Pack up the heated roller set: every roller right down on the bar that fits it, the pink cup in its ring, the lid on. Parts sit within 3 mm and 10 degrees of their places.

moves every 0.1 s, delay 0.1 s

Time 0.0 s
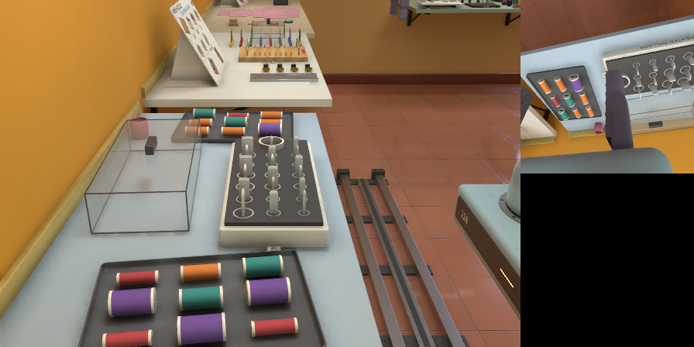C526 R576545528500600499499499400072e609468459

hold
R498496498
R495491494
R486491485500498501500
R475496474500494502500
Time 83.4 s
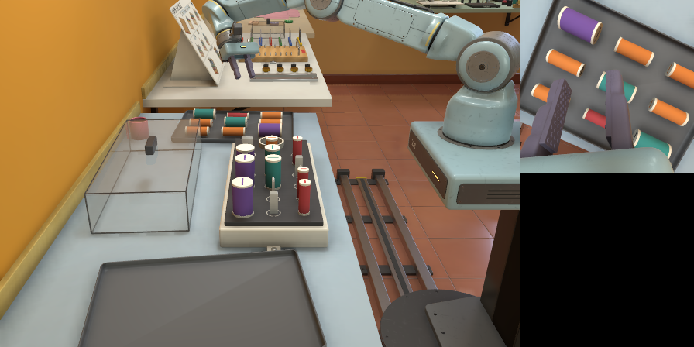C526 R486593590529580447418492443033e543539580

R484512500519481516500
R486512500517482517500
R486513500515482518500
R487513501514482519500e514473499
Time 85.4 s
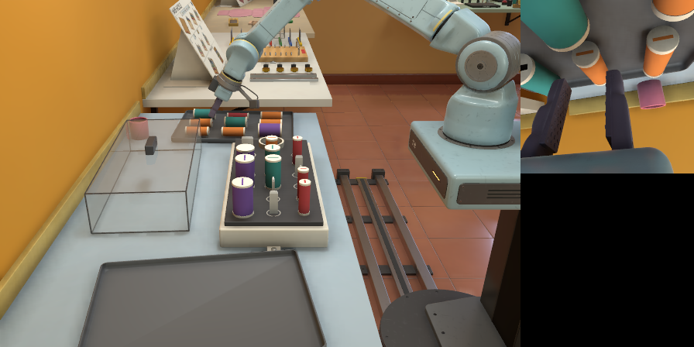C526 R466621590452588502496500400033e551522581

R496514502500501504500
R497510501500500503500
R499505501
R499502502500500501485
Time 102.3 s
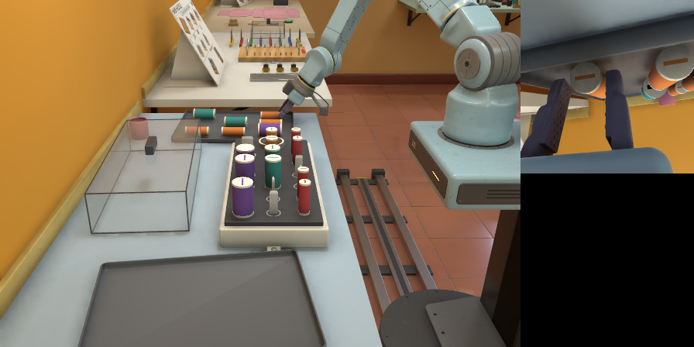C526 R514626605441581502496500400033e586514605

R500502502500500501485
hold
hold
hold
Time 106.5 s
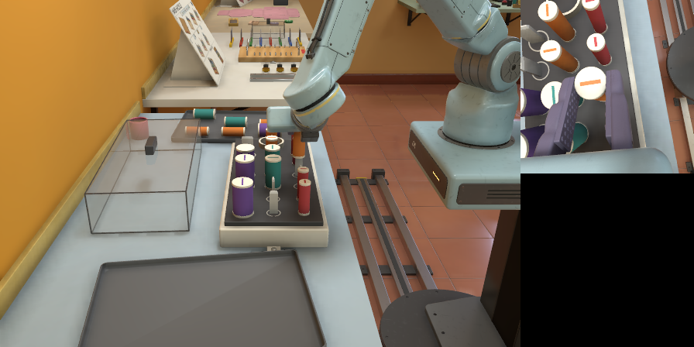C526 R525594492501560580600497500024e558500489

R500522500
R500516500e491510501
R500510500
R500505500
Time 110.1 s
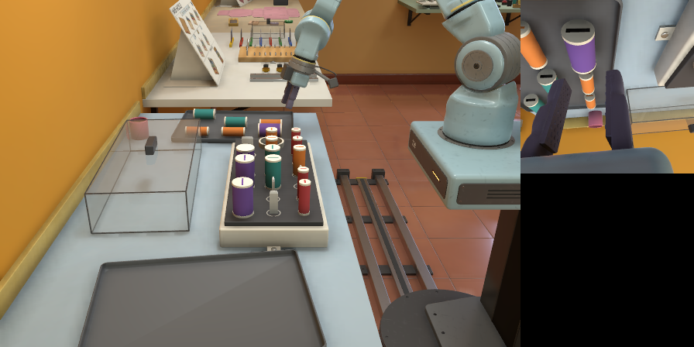C526 R519607570466594493516499401033e578489573

R498521539501512511500
R498519525500506506500
R499515512500502503500
R500508504
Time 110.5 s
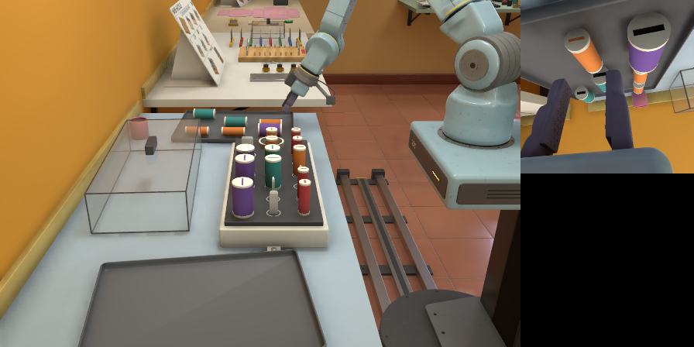C526 R518615586450586501497499400033e578498585

R500502501
R500500500
hold
R499502500
R497509501500500502500
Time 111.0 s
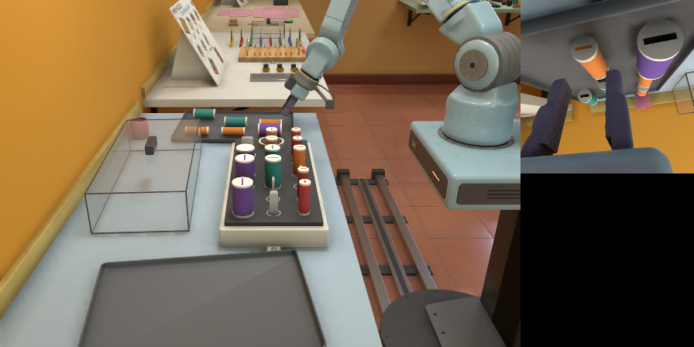C526 R517617587449586501497499400033e577500587

R494515502501500504500
R493518502501501506500
R494517501500501506500
R496513502500500504500e493514507
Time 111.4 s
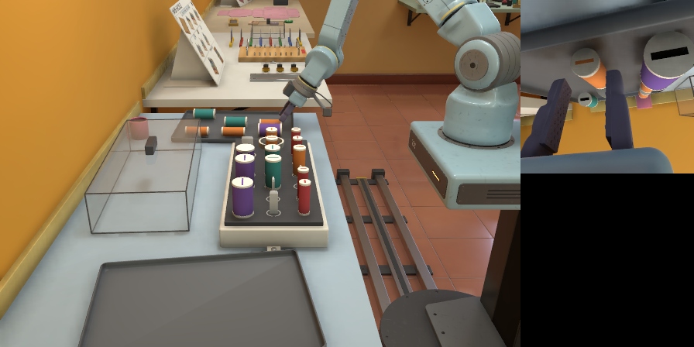C526 R515623587444583502496500400033e574505590

R497508502500500502500e494508503
R498504501500500501500e498504502
R500501501500500501485e500502502
R500500500e500501501
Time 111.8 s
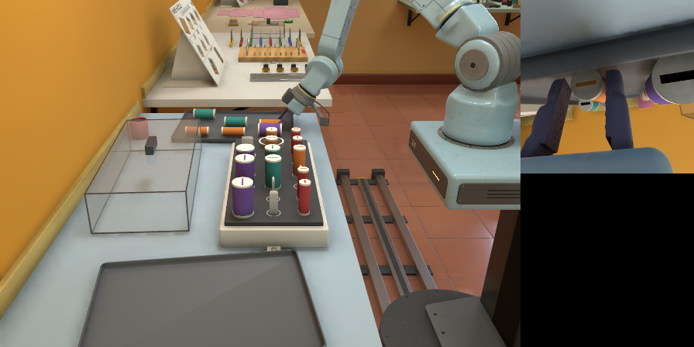C526 R514627588441581502496499400033e572510592

R500500500
hold
hold
hold
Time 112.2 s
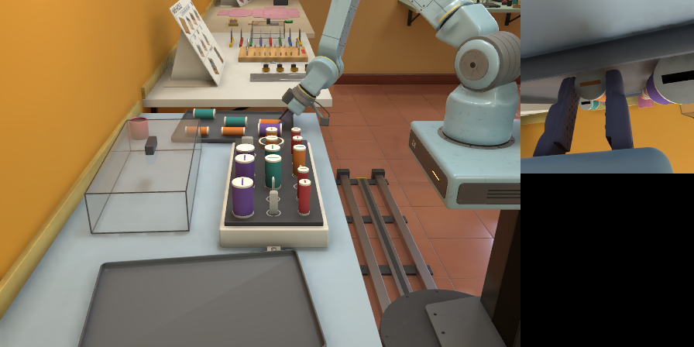C526 R514627588440580502496499400025e572510593

R500497499500500500490
R500489498
R500479493500500498500
R501468481500500496500
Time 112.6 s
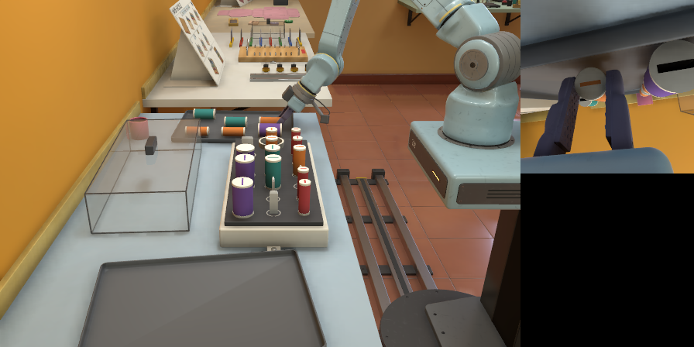C526 R514624588441581502496499400024e573508592

R501462467500499491500
R502463458499499485500
R502466453498499480500
R503471452498499478500
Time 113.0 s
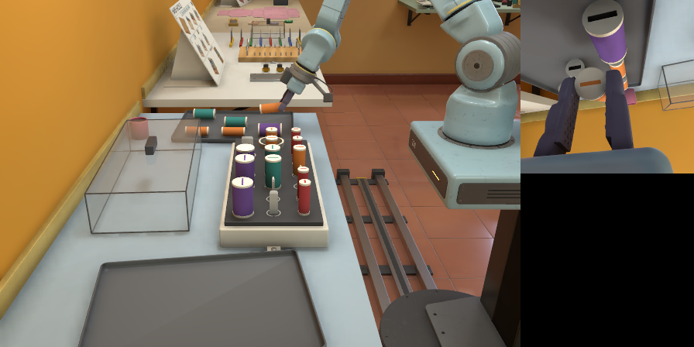C526 R515608573455589501497499400024e574492574

R502474452499498477500
R503477451499498476500
R503477448498499475500e493494460
R503478447498499475500e490500469
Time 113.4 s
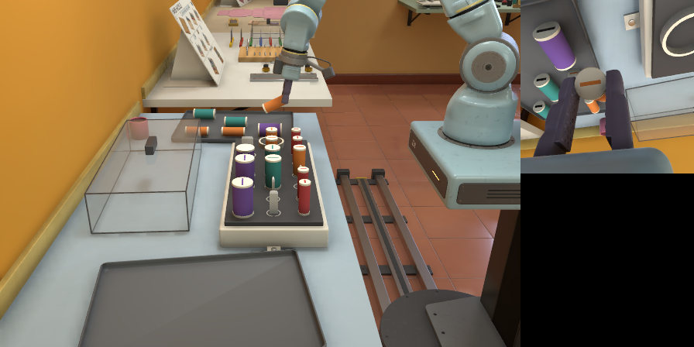C526 R517597552488599499498499400024e572482548

R502480446499499475500e486505473
R502482445499499475500
R503483443499499475500
R503485443499499475500
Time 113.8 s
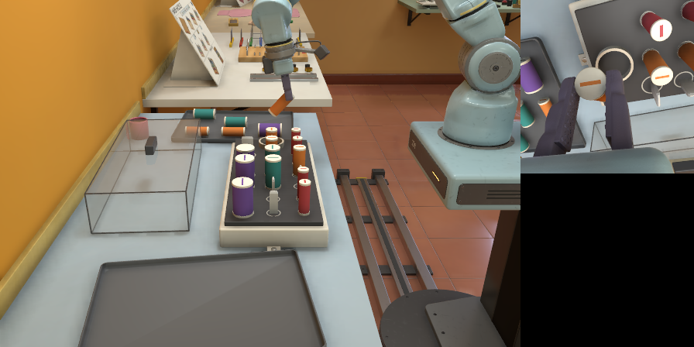C526 R519588529525597499499499400024e567483536

R503487443499499474500
R502489441498499474500
R503492440498499474500
R503496440499499475500
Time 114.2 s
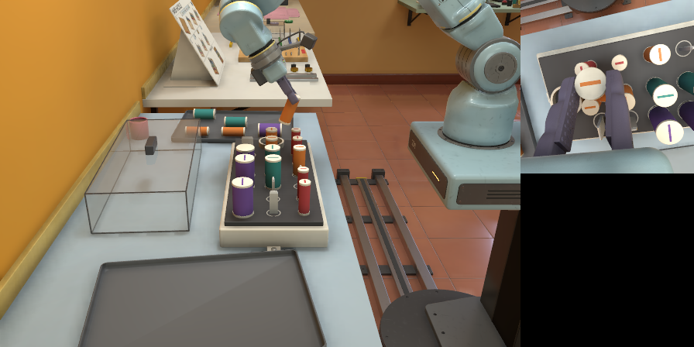C526 R521582504559581499500499400024e556492525

R503501440499499478500
R502511446499500484500
R502520455500500490500
R501523474500500495500
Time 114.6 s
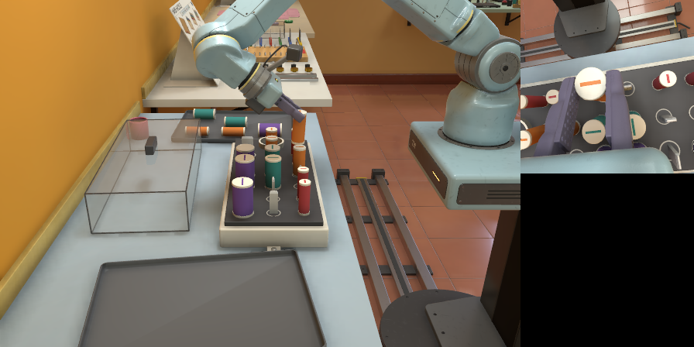C526 R522584479579561499500499400024e544508513

R501520490
R500511499
R500504500
hold
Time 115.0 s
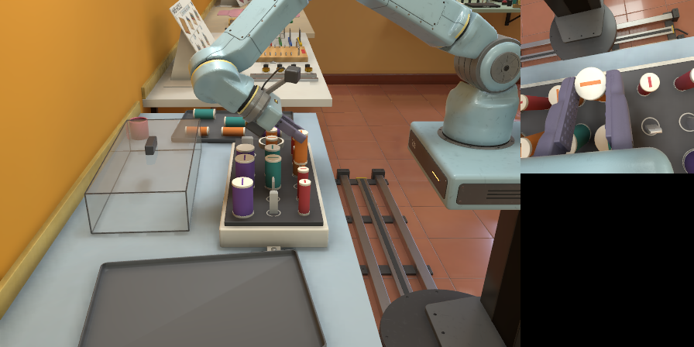C526 R522591475581559499500499400024e540515508

hold
R500503501
R500507501
R500514500499500500500
R500520500
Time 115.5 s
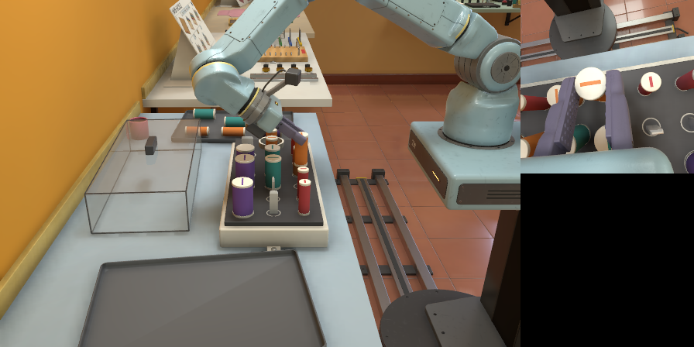C526 R523592475581559499500499400024e539516508

R500522500
R500521500
R500516500
R500510500
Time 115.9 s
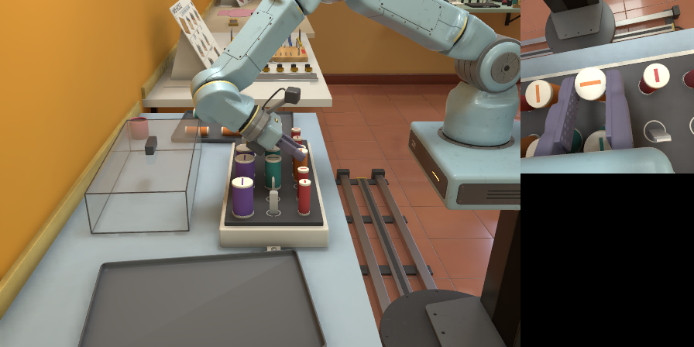C526 R523601475581559499500498400024e537521507

R500505500
hold
hold
R500500500
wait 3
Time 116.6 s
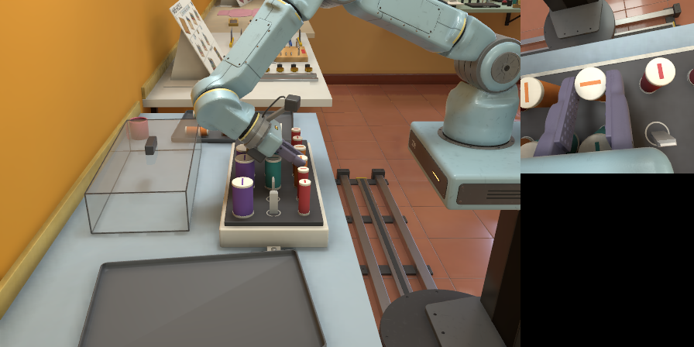C526 R523604475581559499500498400024e536522507

R500500500500500500510
R500500500500500500505
hold
hold
R500497500
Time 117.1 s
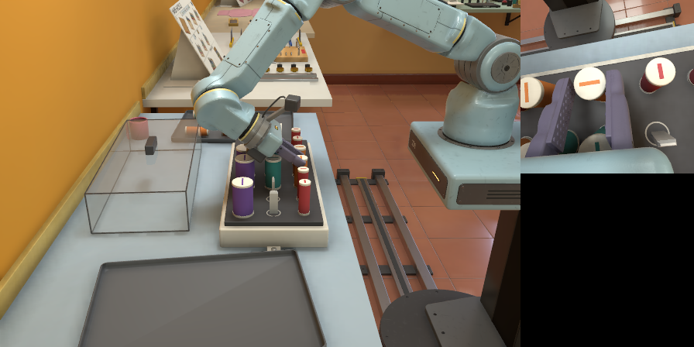C526 R523604475581559499500498400029e536522507

R500489499
R499478502500500501500
R497465509500500503500
R494458519500500506504
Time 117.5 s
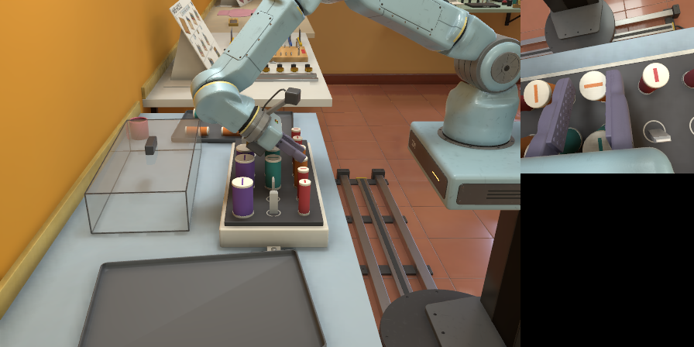C526 R522599475580560499500498400029e538519507

R491460533500500512500
R487467545501500518500
R485476551501501521500
R484485555500501523500
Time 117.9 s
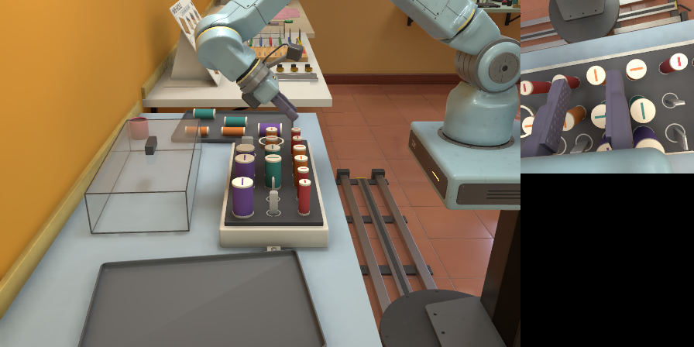C526 R518582488568573499501498400033e547503516

R483493557501501524500
R483498557501501524500
R483503557501500524500
R483507557502501524500
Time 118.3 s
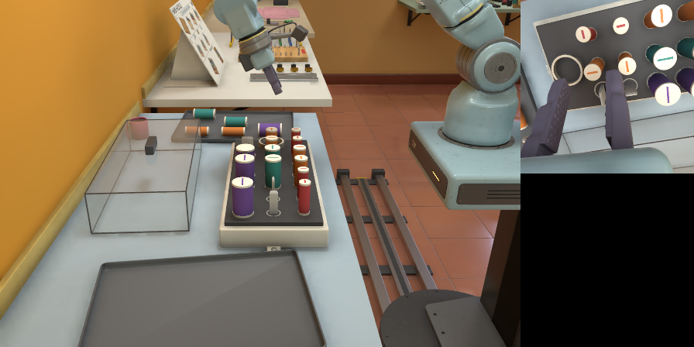C526 R511579512539592498500498400033e559489527

R483510555502501524500
R483514555501501524500
R484518554501501524500
R485522551502501523500
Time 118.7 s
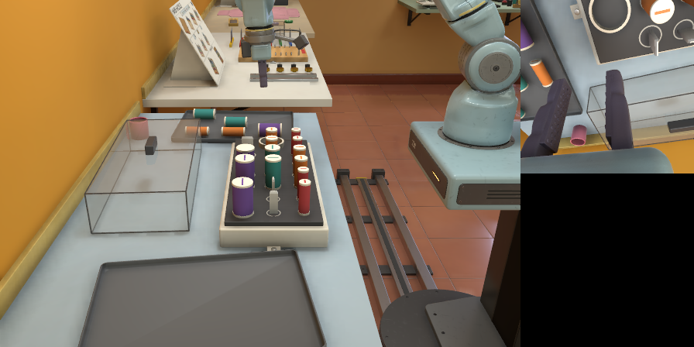C526 R503583537504600498499498400033e567484537

R485526548502501523500
R486530546502501523500
R487536542502502522500
R489540536501502519500
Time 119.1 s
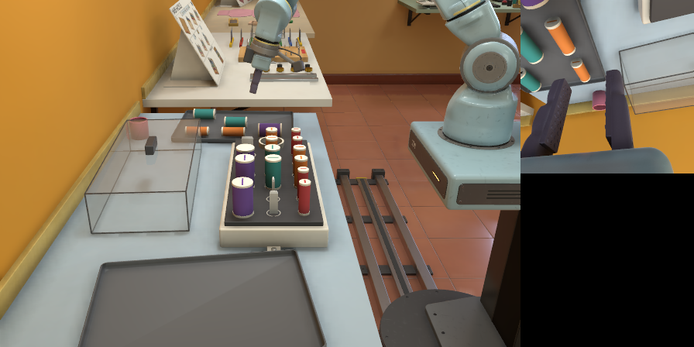C526 R496594558470595500498499400033e567486550

R491544528501501513500
R494543519501500509500
R496534508
R499522502
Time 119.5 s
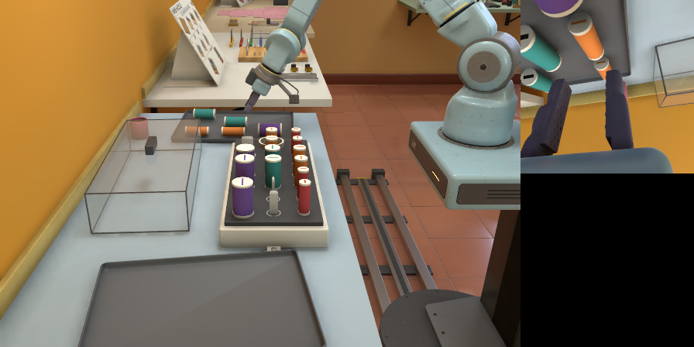C526 R492612571450587502497500400033e561498566

R500510500
R500503499
hold
hold
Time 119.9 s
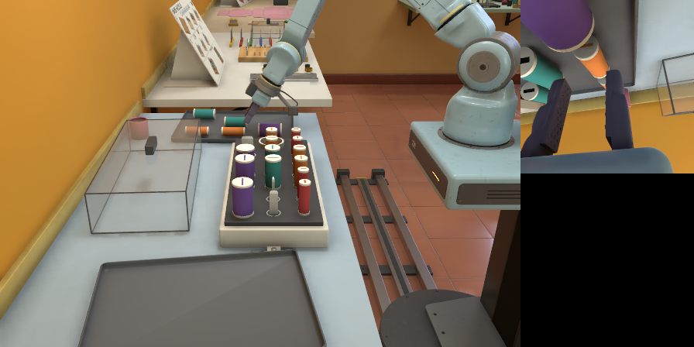C526 R492617571449586502497500400033e558503568

hold
R497507500500500503500
R495514501500500505500
R494518503500501505500
R493518503500501505500
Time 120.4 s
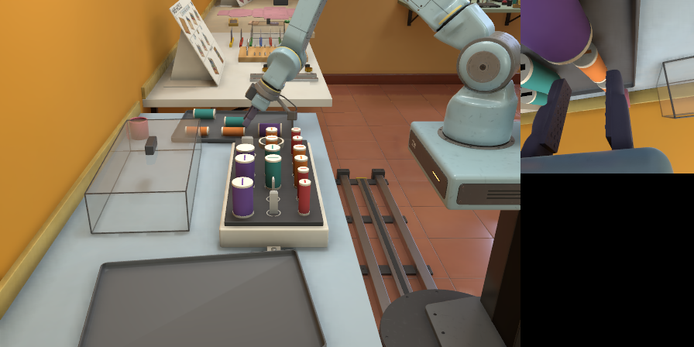C526 R491620571446584502497500400033e556505570

R494515502500500505500
R496510502
R498505502500500502500
R499502501500500501485
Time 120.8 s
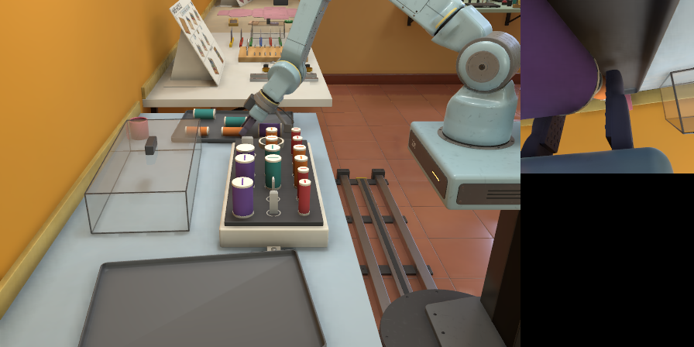C526 R488627573441581502496499400033e553513574

hold
hold
hold
hold
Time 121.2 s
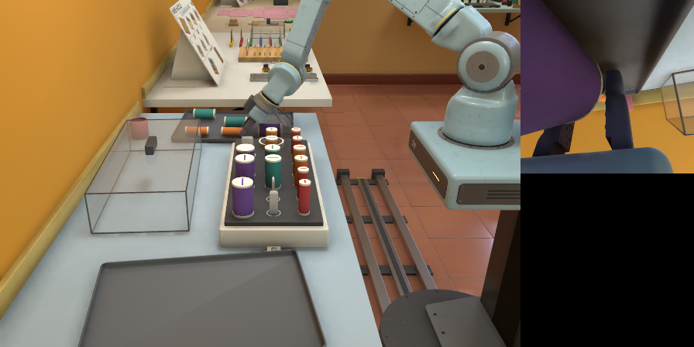C526 R488627573440580502496499400025e553513575

hold
R500498500500500500490
R501491497
R501483492
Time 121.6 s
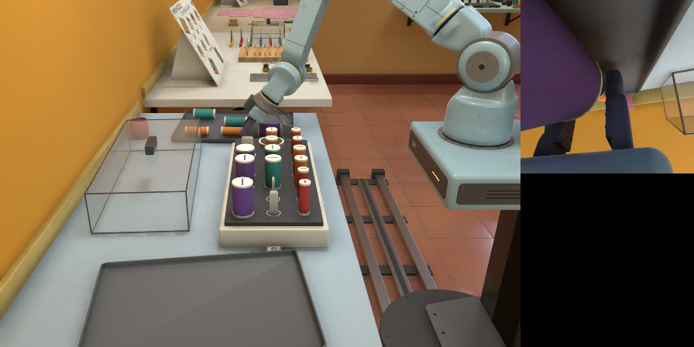C526 R488626573440580502496499400024e553513574

R503473477
R506468462500500499500
R508466451500500496500
R508468446500500491500
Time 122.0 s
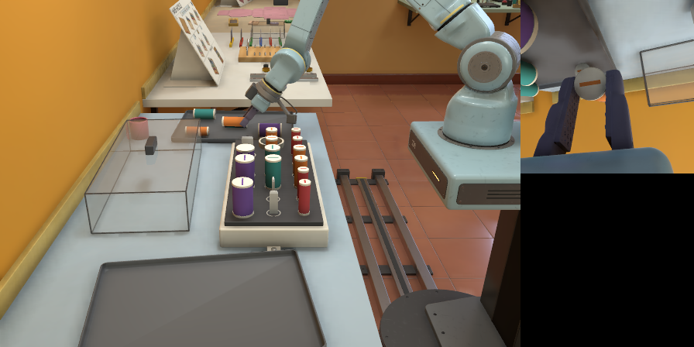C526 R490614561441581502496500400024e556502565

R508473449499499485500
R507478454498499480500
R506481459498499478500
R506481458499498477500
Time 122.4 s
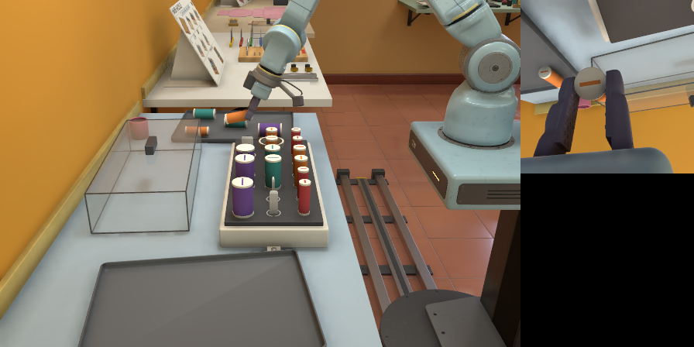C526 R494603540462592500497499400024e559490539

R507482458499498476500
R507483458499499476500
R507483458499499476500
R507484457499499476500
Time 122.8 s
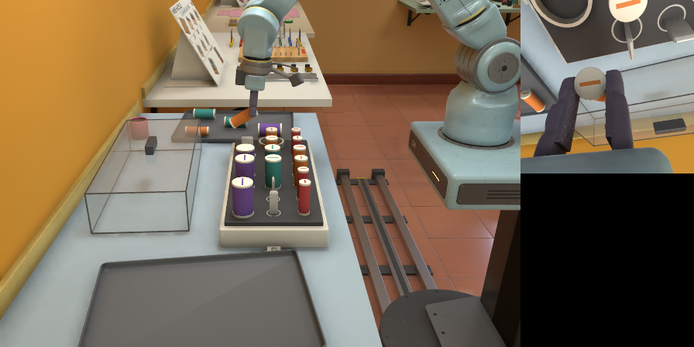C526 R498595521496600499498499400024e560489521

R507485456499499476500
R507486456499499475500
R508487455499499475500
R507488454498499476500
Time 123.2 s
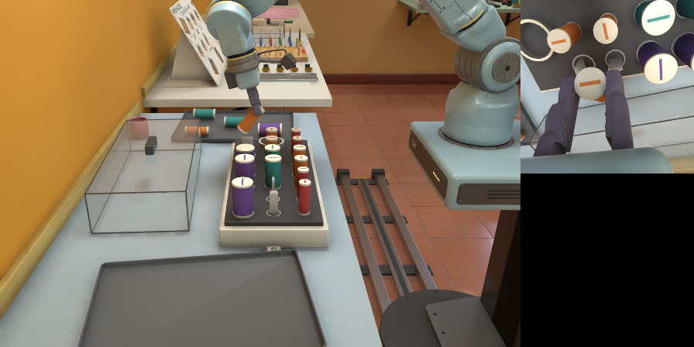C526 R501588502531595499499499400024e555495512

R507489455498499476500e476531490
R507491456499499476500e473536495
R507494455500500476500e472541497
R507497454499500478500e473544495
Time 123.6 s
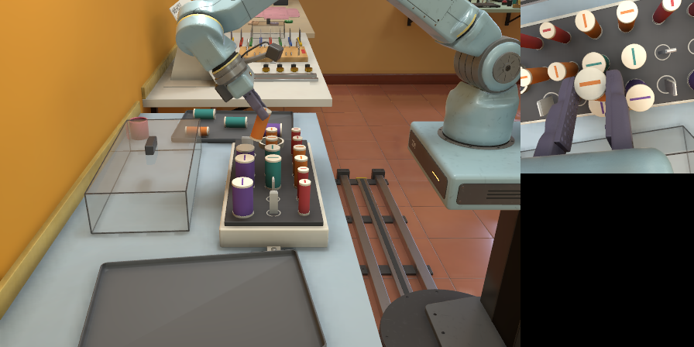C526 R505583483562578499500498400024e545508507

R507505454499500482500e478544487
R507514455499500486500
R505520469500500491500
R502520487
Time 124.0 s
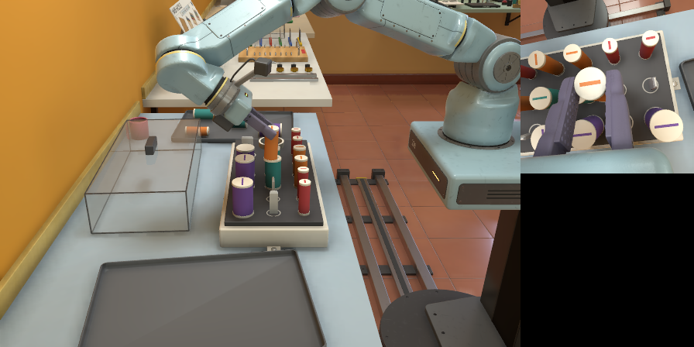C526 R508586463579561499500498400024e536526500

R500513498
hold
R499501500
hold
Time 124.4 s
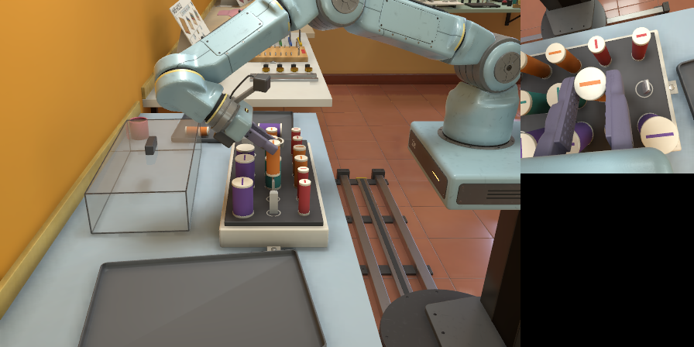C526 R509591461580560499500499400024e534531498

hold
R501503501
R501508501499500500500
R500515500
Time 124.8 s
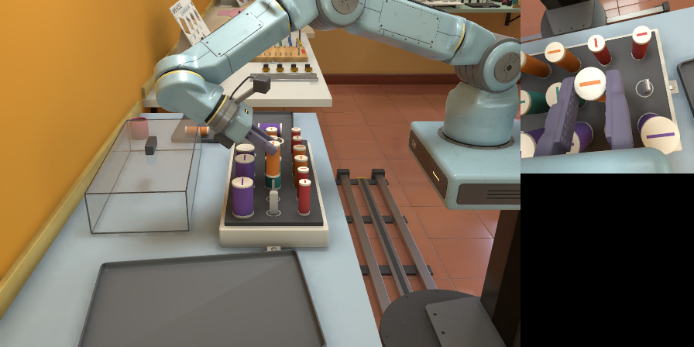C526 R509592461580560499500498400024e534532498

R500520500
R500522500
R500521500
R500516500
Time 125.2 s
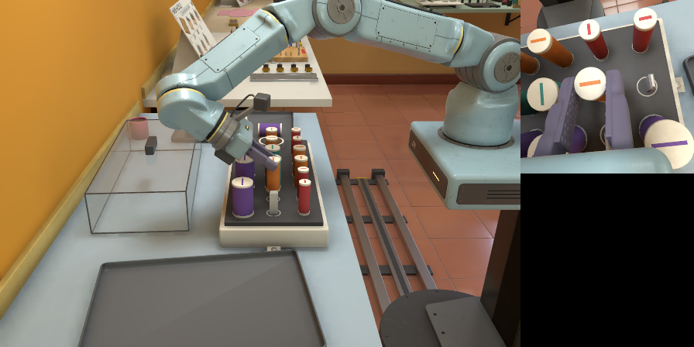C526 R509600462580560499500498400024e533536498

R500511500
R500505500
hold
hold
R500501500500500500510
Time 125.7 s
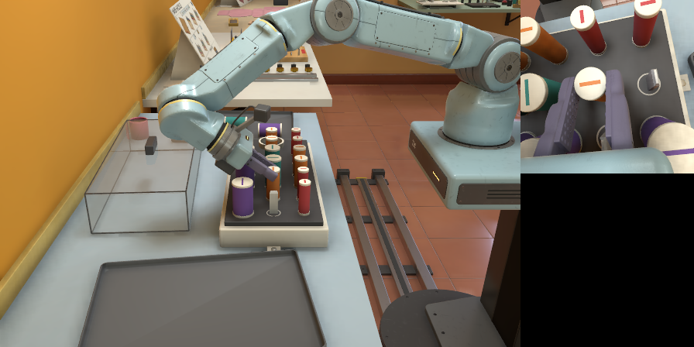C526 R509604461580560499500498400024e532539497

R500501500500500500505
hold
hold
R500495500
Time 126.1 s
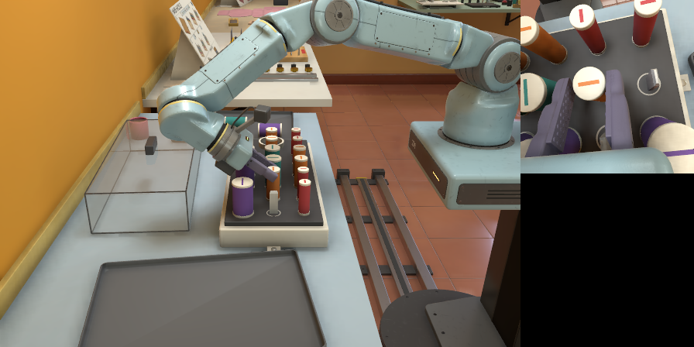C526 R509604461580560499500498400029e532539497

R500486499
R499472502500500501500
R497457507500500503500
R493452519500500508504
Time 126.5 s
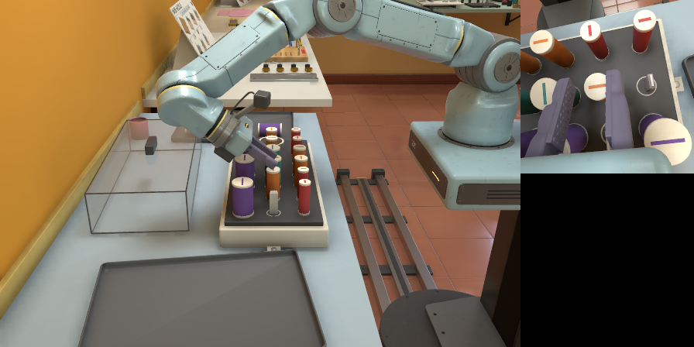C526 R508596462580561499500498400029e533535498

R489455533500500513500
R484466547501500518500
R480480555501501522500
R479494559500501523500
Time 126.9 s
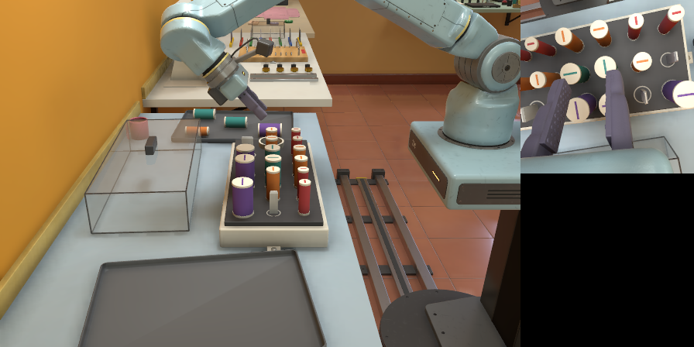C526 R502579478564577499500498400033e540516506

R479504560501500523500
R478510560501500524500
R478514559501501524500
R479518559501501524500
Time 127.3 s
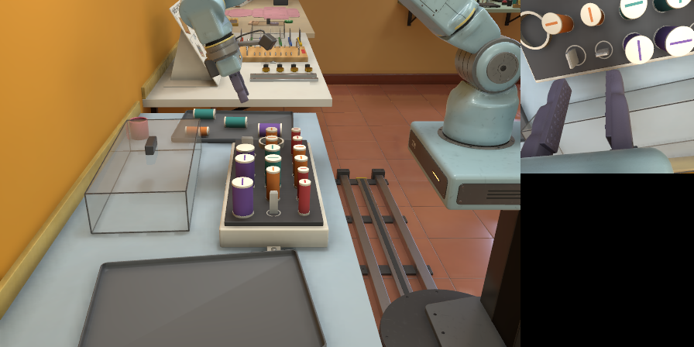C526 R493581504534594498500498400033e547502520

R479521557502501524500
R480522555502501524500
R479524555502501524500
R480526555502501523500
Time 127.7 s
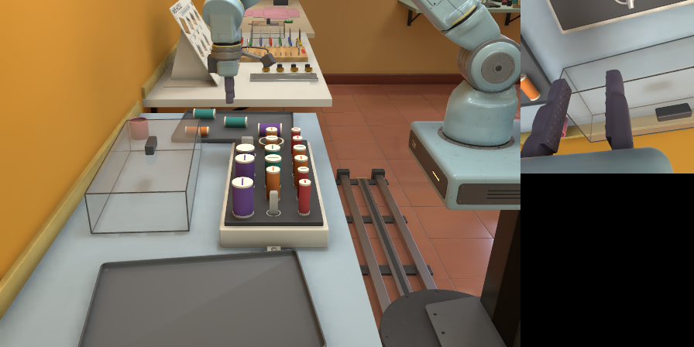C526 R484590529499600499499499400033e552496532

R480528554502501523500
R480530553502501523500
R481531552501501522500
R482532551501501519500
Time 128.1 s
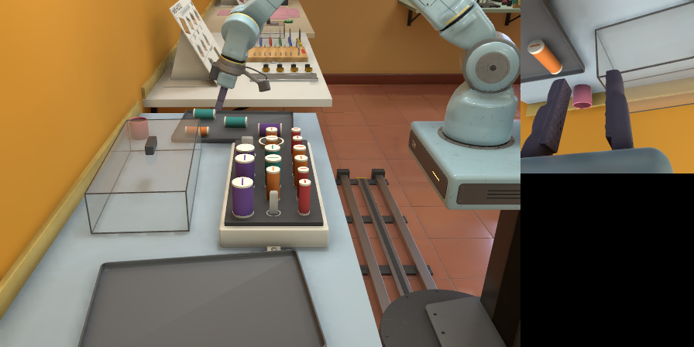C526 R475603552465594501498500400033e552498545

R483531548501501513500
R486528538501501508500
R490522525
R494514512
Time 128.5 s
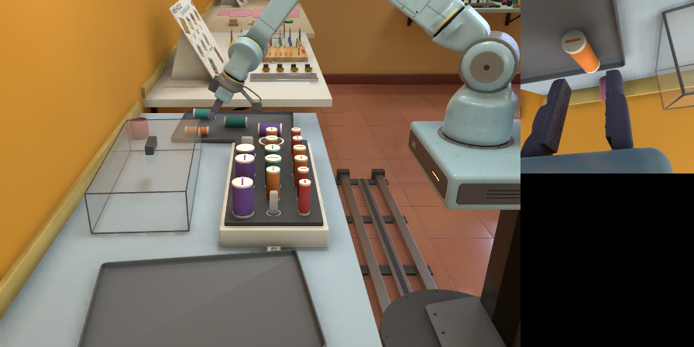C526 R468615571450586502496500400033e549510562

hold
R500502501
hold
hold
R497507500500500503500
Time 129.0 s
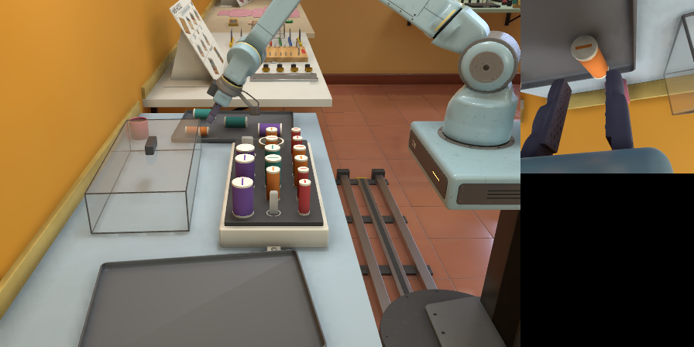C526 R467617573450586502496500400033e547514565

R495514501500500505500
R494518502500500505500
R493518503501500506500
R494515502501500505500
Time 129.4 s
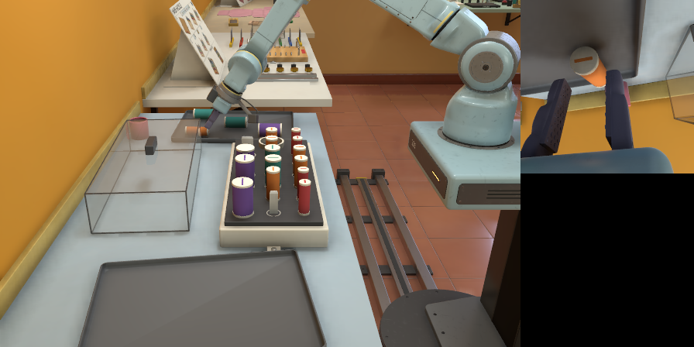C526 R465622573445583502496500400033e545518567

R497510501500500503500
R498504502
R499502503500500501485
hold
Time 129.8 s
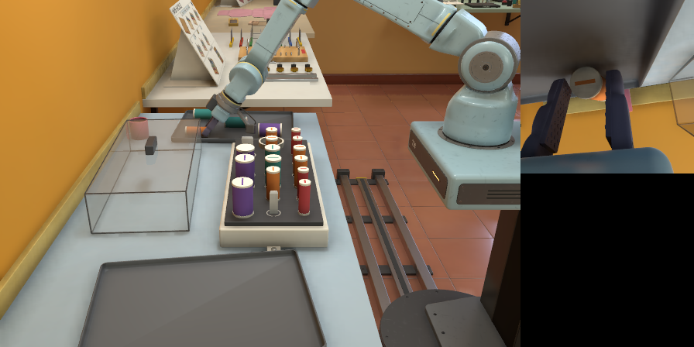C526 R463627574441580502496500400033e544522568

hold
hold
R500500500
hold
